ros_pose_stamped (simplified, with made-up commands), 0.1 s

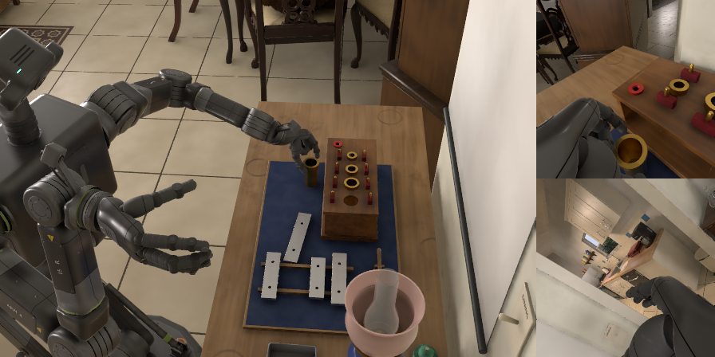R 542 -138 630, 74 67 2, 67 -74 -7, 96, tips 15 -12 123, 21 106 124, 4 106 125, -13 107 122, -28 104 102. L 375 577 96, 44 -3 -90, -7 -100 0, 38, tips 15 -10 124, 15 -83 126, 7 -44 74, -10 -41 66, -21 -39 60. Base. Camera 932 -575 1233, -38 62 -68, 87 48 -5
right_pose: {position: {x: 0.5418, y: -0.1380, z: 0.6295}, orientation: {x: -0.664, y: -0.226, z: -0.656, w: 0.279}}
right_gripper: {position: 0.0960}
right_thumb: {thumb_x: 0.0149, thumb_y: -0.0120, thumb_z: 0.1231}
right_index: {index_x: 0.0211, index_y: 0.1057, index_z: 0.1242}
right_middle: {middle_x: 0.0039, middle_y: 0.1063, middle_z: 0.1253}
right_ring: {ring_x: -0.0125, ring_y: 0.1067, ring_z: 0.1216}
right_little: {little_x: -0.0282, little_y: 0.1044, little_z: 0.1022}
left_pose: {position: {x: 0.3749, y: 0.5769, z: 0.0963}, orientation: {x: 0.973, y: -0.035, z: 0.227, w: 0.006}}
left_gripper: {position: 0.0383}
left_thumb: {thumb_x: 0.0148, thumb_y: -0.0101, thumb_z: 0.1241}
left_index: {index_x: 0.0151, index_y: -0.0829, index_z: 0.1257}
left_middle: {middle_x: 0.0066, middle_y: -0.0439, middle_z: 0.0737}
left_ring: {ring_x: -0.0097, ring_y: -0.0406, ring_z: 0.0657}
left_little: {little_x: -0.0210, little_y: -0.0390, little_z: 0.0598}
base: {forward: 0.0000, left: 0.0000, turn_left: 0.000}

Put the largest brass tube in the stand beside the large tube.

right_pose: {position: {x: 0.5417, y: -0.1382, z: 0.6294}, orientation: {x: -0.664, y: -0.226, z: -0.655, w: 0.279}}
left_pose: {position: {x: 0.3747, y: 0.5770, z: 0.0962}, orientation: {x: 0.973, y: -0.035, z: 0.227, w: 0.006}}
left_gripper: {position: 0.0357}
left_thumb: {thumb_x: 0.0148, thumb_y: -0.0131, thumb_z: 0.1241}
left_index: {index_x: 0.0151, index_y: -0.0809, index_z: 0.1257}
left_middle: {middle_x: 0.0066, middle_y: -0.0439, middle_z: 0.0735}
left_ring: {ring_x: -0.0098, ring_y: -0.0407, ring_z: 0.0651}
left_little: {little_x: -0.0208, little_y: -0.0393, little_z: 0.0595}
base: {forward: -0.0001, left: 0.0000, turn_left: 0.000}
